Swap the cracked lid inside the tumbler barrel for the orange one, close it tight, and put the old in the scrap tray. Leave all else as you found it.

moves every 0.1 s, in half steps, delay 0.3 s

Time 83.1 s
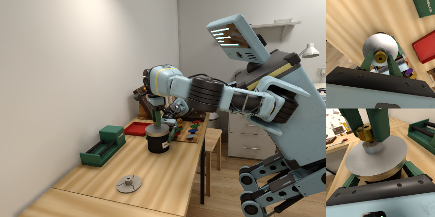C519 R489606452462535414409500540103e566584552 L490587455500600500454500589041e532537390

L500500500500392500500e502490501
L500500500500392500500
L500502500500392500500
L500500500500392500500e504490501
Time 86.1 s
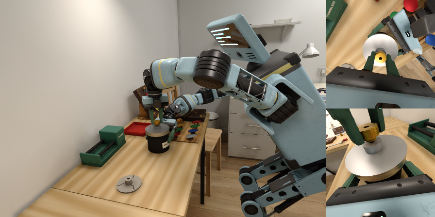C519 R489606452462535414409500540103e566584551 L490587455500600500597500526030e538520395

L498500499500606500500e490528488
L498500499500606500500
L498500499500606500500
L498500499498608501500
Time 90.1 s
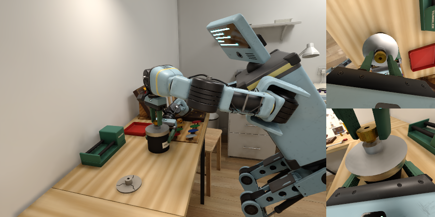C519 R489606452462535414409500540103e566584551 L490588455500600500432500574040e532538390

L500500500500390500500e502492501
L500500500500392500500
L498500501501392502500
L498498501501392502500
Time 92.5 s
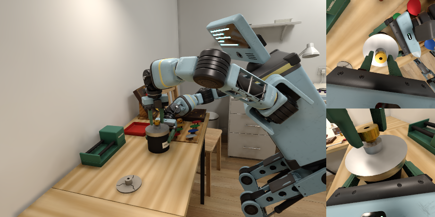C519 R489606452462535414409500540103e566584552 L490587455500600500594500534040e539520396

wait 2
L498500501500546500500e493516491
L498500501500592500500
L498500501500608500500e487536483
L498500501500608500500
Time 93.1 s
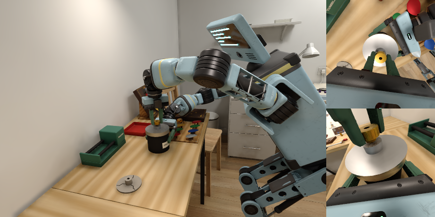C519 R489606452462535414409500540103e566584552 L490587455500600500594500534030e539520396

L498500499500608500500e490528488
L498500501500610500500
L498500499500610500500
L498500501500610500500
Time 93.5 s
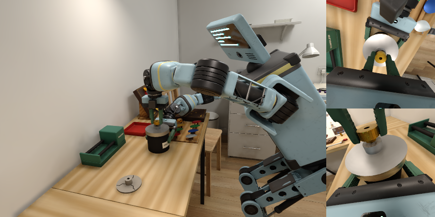C519 R489606452462535414409500540103e566584552 L491587455500600500592500461030e536526393

L498500501500610500500
L498500501500610500500e493518498
L498500501498610501500
L498500501498610501500
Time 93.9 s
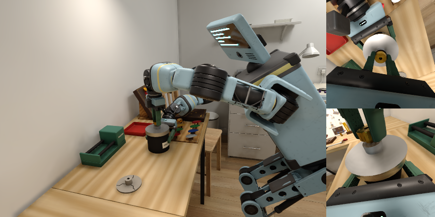C519 R489606452462535414409500540103e566584551 L491588455500600500533500406030e535530391

L498500501498610501500
L498500501498608501500e494516500
L498500501498610501500
L498500501498610501500
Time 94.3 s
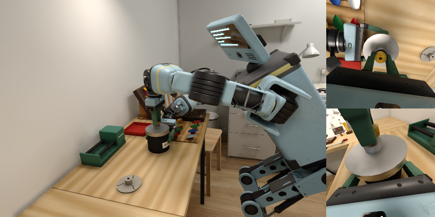C519 R489606452462535414409500540103e566584552 L491588455500600501453501412030e534533390

L498500501498608501500
L498500501500610500500e497514497
L498500501500610500500
L498500501500608500500
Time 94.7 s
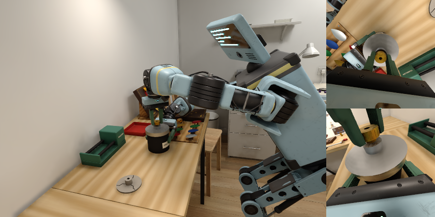C519 R489606452462535414409500540103e566584552 L491588455500600500403500475030e533535390

L498500501500608500500
L498500501500608500500
L498500501500608500500
L498500501500608500500
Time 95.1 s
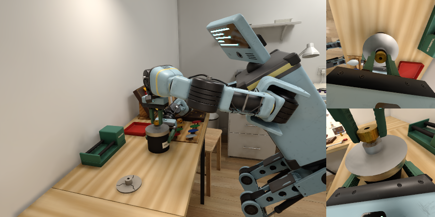C519 R489606452462535414409500540103e566584552 L490588455500600500416500554030e532538390

L498500501500608500500e496510501
L498500501500610500500
L498500501500610500500
L500500500500600500510e498512499
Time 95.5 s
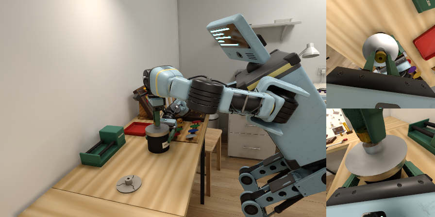C519 R489606452462535414409500540103e566584552 L490588455500600500482500598030e532539390

L498500501500562500500
hold
L500500500
L502500499500492500500
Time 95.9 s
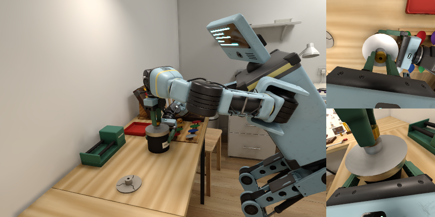C519 R489606452462535414409500540103e566584551 L490588455500600500559500581031e531541390

L500500500500454500500
L500500500500414500500
L500500500500394500500e502494499
L500500500500392500500
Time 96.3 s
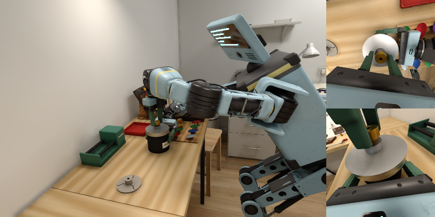C519 R489606452462535414409500540103e566584552 L490588455500600500565500576040e531541390

L500500500500392500500
L500500500500392500500e502490501
L500500500500392500500
L500502500500392500500e501494502
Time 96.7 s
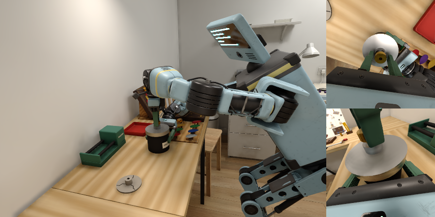C519 R489606452462535414409500540103e566584552 L490588455500600500497500600040e532539390

L501500502500392500500
L500500500500392500500
L500498500500392500500e502492501
L500500500500390500500
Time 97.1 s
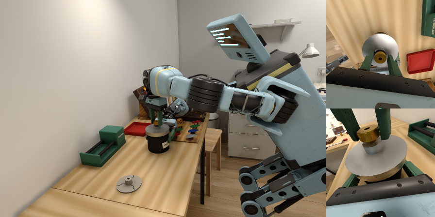C519 R489606452462535414409500540103e566584552 L490588455500600500425500566040e532537390

L500500500500390500500
L500498500500392500500
L500500500500392500500e502492501
L500500500500392500500
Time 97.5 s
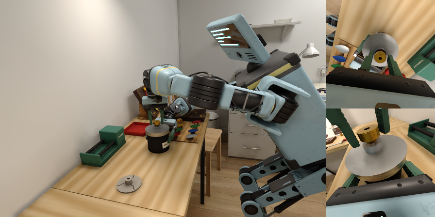C519 R489606452462535414409500540103e566584552 L490588455500600500401500489040e533535390

L500500500500392500500
L500500500500392500500
L500500500500392500500
L500500500501392502500e504490501
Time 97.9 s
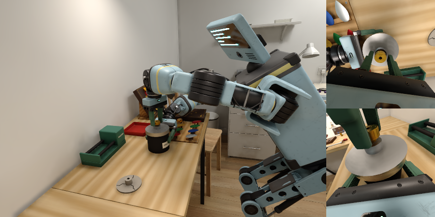C519 R489606452462535414409500540103e566584552 L490588455500600500441500419040e534532391

L500500500501392502500
L500500500500392500500
L501498502502392499500
L500500500502392499500
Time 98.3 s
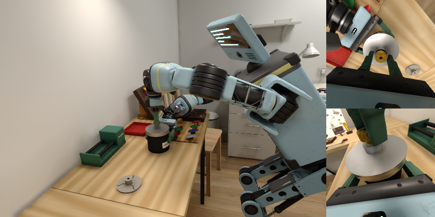C519 R489606452462535414409500540103e566584552 L490588455500600500519500402040e535529392

L500500500500392500500e505486505
L500500500500392500500
L500500500500392500500
L500500500500398500500
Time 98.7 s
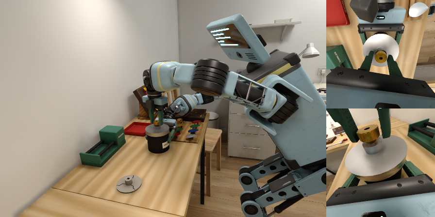C519 R489606452462535414409500540103e566584552 L490588455500600500585500448040e536525393

L500500500500436500500
hold
hold
L500498500500500500460
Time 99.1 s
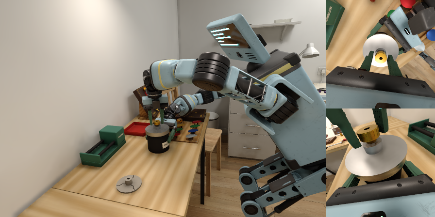C519 R489606452462535414409500540103e566584551 L490588455500600500597500526040e538521395

hold
hold
hold
hold
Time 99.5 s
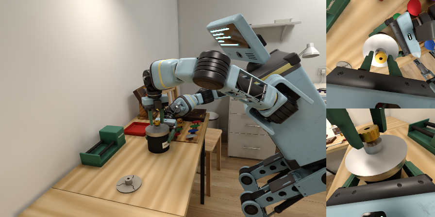C519 R489606452462535414409500540103e566584552 L490588455501600500594499535040e538521395

hold
L498500501501546502500e494514493
L498500501501592502500
L498500501500608500500
L498500501498610501500
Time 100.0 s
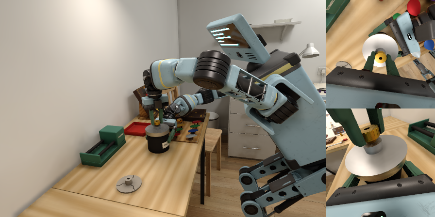C519 R489606452462535414409500540103e566584551 L491588455501600500595499530030e538521395

L498500501501608502500
L498500499500608500500e493522490
L498500499500610500500
L498502501500610500500
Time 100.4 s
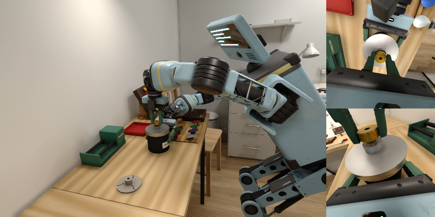C519 R489606452462535414409500540103e566584552 L491588455500600500587500452030e537525393

L498502501500608500500
L498502501500608500500
L498502501500610500500e493520496
L498502501500610500500
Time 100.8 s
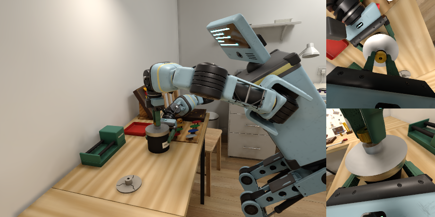C519 R489606452462535414409500540103e566584551 L491588455500600500524500403030e535528392

L498502501500608500500
L498502501500608500500
L498502501500610500500e495516497
L498502501500610500500
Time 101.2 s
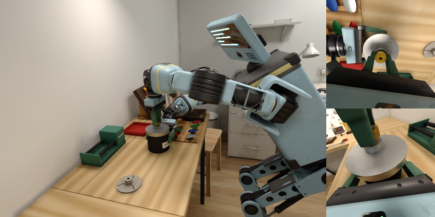C519 R489606452462535414409500540103e566584552 L491588455500600500444500417030e534532391

L498502501500608500500
L498502501500608500500e496514499
L498502501498608501500
L498502501498608501500
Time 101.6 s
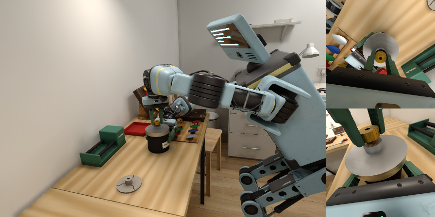C519 R489606452462535414409500540103e566584552 L491588455500600500401500485030e533535390

L498502501500610500500e496514499
L498502501500610500500
L498502501500608500500
L498502501500608500500
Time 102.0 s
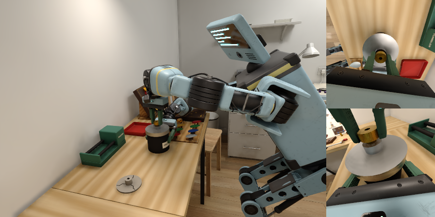C519 R489606452462535414409500540103e566584552 L490588455500600500422500562030e533537390

L498502501500610500500e496514499
L498502501500610500500
L498502501498610501500
L498502501498600501510e498508501
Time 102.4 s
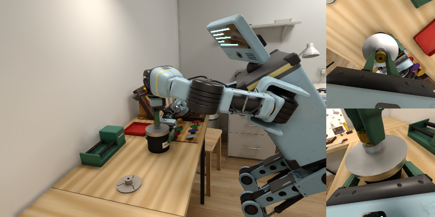C519 R489606452462535414409500540103e566584552 L490588455500600500493500600030e532539390

L498502501500562500500
L500502500500522500500
L500500500
R500500500500500500492 L500500500498492501500
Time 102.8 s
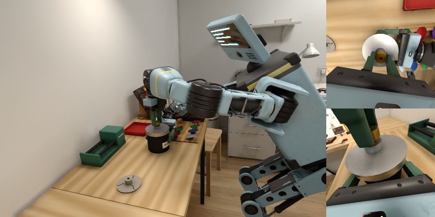C519 R489606452462535414409500540103e566584551 L490588455500600500564500577038e531541390

L500500500498454501500
L500500500500414500500e502494499
L500500500500396500500
L500500500500392500500e502496499
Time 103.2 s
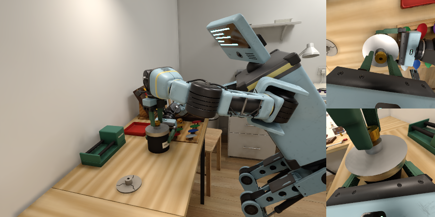C519 R489606452462535414409500540103e566584552 L490588455500600500562500579040e531541390

L500498500501390502500
L502500499500392500500
L500500500500392500500
L500500500500392500500e502496499
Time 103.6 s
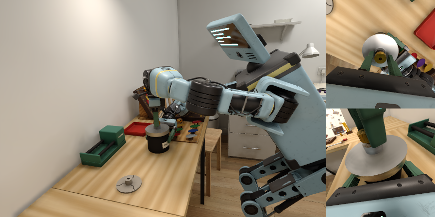C519 R489606452462535414409500541103e566584552 L490588455500600500488500599040e532540390

L500500500500392500500
L500500500500392500500
L501498502501392502500
L500500500501392502500e502494499
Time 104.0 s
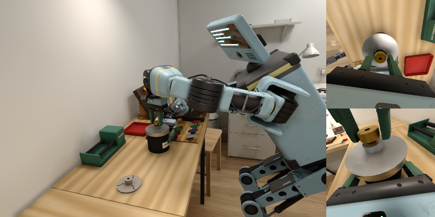C519 R489606452462535414409500540103e566584552 L490588455500600500419500558040e532538390

L500500500500392500500
L500502500502392499500
L500500500500392500500
L500500500500392500500
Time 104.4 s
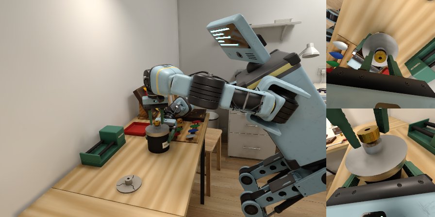C519 R489606452462535414409500540103e566584552 L490588455500600500402500479040e533535390

L500500500500392500500e504490501
L500500500500392500500
L500500500500392500500
L500498500501392502500
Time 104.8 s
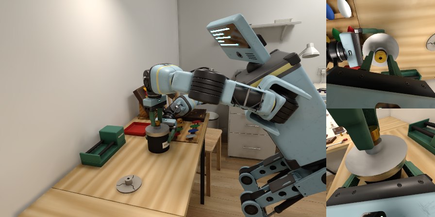C519 R489606452462535414409500540103e566584552 L490588455500600500449500414040e534532391

L500500500501392502500e504490501
L500500500502392499500
L500500500502392499500
L500500500500392500500
